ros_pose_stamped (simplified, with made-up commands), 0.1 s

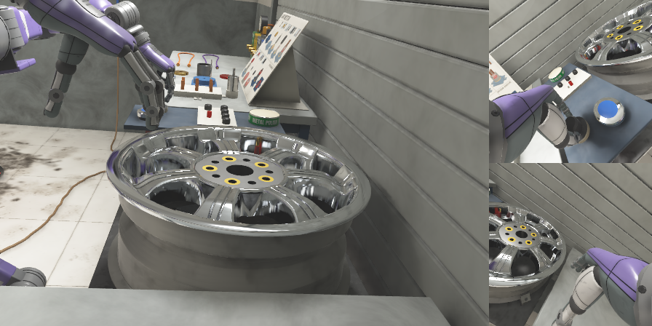R 418 -311 1043, 0 0 -100, 100 0 0, 96, tips 15 -12 123, 21 106 124, 4 106 125, -13 107 122. L 427 348 900, 0 -1 -100, -98 17 0, 17, tips 15 -25 124, 15 -71 125, 7 -44 63, -10 -43 56. Base. Camera 525 -830 1197, 12 92 -37, 99 -9 10
right_pose: {position: {x: 0.4178, y: -0.3106, z: 1.0428}, orientation: {x: -0.707, y: -0.707, z: 0.000, w: 0.000}}
right_gripper: {position: 0.0960}
right_thumb: {thumb_x: 0.0150, thumb_y: -0.0120, thumb_z: 0.1231}
right_index: {index_x: 0.0211, index_y: 0.1056, index_z: 0.1242}
right_middle: {middle_x: 0.0039, middle_y: 0.1063, middle_z: 0.1253}
right_ring: {ring_x: -0.0125, ring_y: 0.1067, ring_z: 0.1216}
left_pose: {position: {x: 0.4268, y: 0.3478, z: 0.9004}, orientation: {x: 0.643, y: -0.766, z: 0.003, w: 0.001}}
left_gripper: {position: 0.0169}
left_thumb: {thumb_x: 0.0150, thumb_y: -0.0254, thumb_z: 0.1243}
left_index: {index_x: 0.0150, index_y: -0.0705, index_z: 0.1250}
left_middle: {middle_x: 0.0068, middle_y: -0.0442, middle_z: 0.0630}
left_ring: {ring_x: -0.0101, ring_y: -0.0426, ring_z: 0.0561}
base: {forward: 0.0000, left: 0.0000, turn_left: 0.000}

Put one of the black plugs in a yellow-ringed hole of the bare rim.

left_pose: {position: {x: 0.4335, y: 0.3443, z: 0.9257}, orientation: {x: 0.645, y: -0.764, z: 0.003, w: 0.000}}
left_gripper: {position: 0.0167}
left_thumb: {thumb_x: 0.0151, thumb_y: -0.0258, thumb_z: 0.1242}
left_index: {index_x: 0.0151, index_y: -0.0703, index_z: 0.1249}
left_middle: {middle_x: 0.0068, middle_y: -0.0442, middle_z: 0.0629}
left_ring: {ring_x: -0.0101, ring_y: -0.0419, ring_z: 0.0565}
